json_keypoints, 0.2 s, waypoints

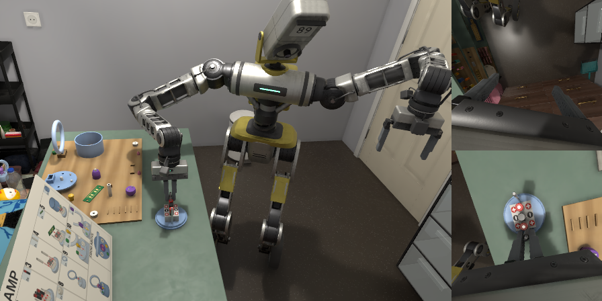R 457 -248 62, 19 9 -98, 41 -91 0, 11. L 357 401 333, 0 0 -100, 0 100 0, 110. Base. Camera 1208 40 798, -82 -13 -56, -22 97 9
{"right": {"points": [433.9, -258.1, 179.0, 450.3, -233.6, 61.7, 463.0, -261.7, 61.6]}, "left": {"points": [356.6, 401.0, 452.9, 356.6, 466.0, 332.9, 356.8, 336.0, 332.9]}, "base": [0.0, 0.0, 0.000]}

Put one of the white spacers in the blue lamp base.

{"right": {"points": [433.0, -257.6, 175.9, 451.6, -238.1, 58.5, 459.8, -256.3, 58.5]}, "base": [-0.3, 0.0, 0.000]}
